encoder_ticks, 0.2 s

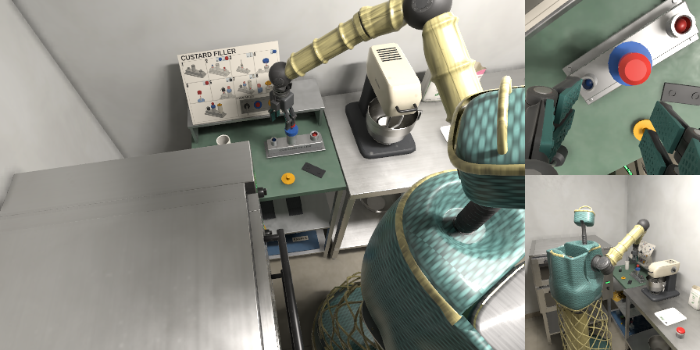R joints 129 13 34 94 135 52 121, 789 -63 216, 0 0 -100, -97 -23 0, 68. Torso joints 778. Base. Camera 19 475 1213, 49 -26 -83, -57 -82 -8
3511,2199,2430,3117,3589,2643,3428,68,778,0,0,2048

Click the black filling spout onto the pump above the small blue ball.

3482,2179,2461,3101,3565,2643,3359,68,778,0,0,2048
